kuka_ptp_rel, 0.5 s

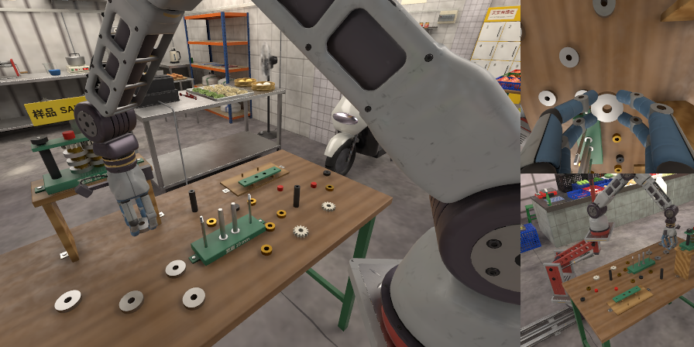R joints 23 42 95 -1 43 26, 811 -232 128, 0 -1 -100, 66 -75 0, 25, tips 19 -20 146, 18 21 146, -18 23 146, -18 -23 146. Torso joints 460. Base. Camera 501 223 516, 5 -87 -49, -100 -5 -2

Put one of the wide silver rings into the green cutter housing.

PTP_REL {A1 8.49, A2 -10.24, A3 14.21, A4 -0.12, A5 -4.05, A6 -8.36}
GRIP(10.1)
